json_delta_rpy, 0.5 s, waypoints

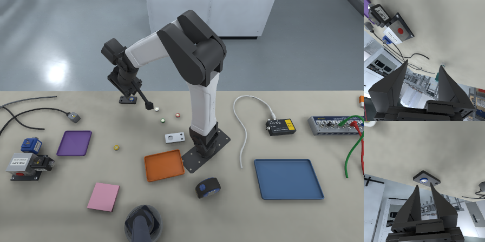R 419 -223 31, 49 10 -87, -20 98 0, 28. L 328 345 122, 56 -24 -79, -7 94 -34, 75. Camera -107 -46 632, 42 -36 -84, -65 -76 0

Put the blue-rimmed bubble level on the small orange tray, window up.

{"right": {"position": {"x": 1.0, "y": 1.4, "z": -8.1}, "rotation": {"roll": 0.2, "pitch": -0.8, "yaw": 0.2}}}
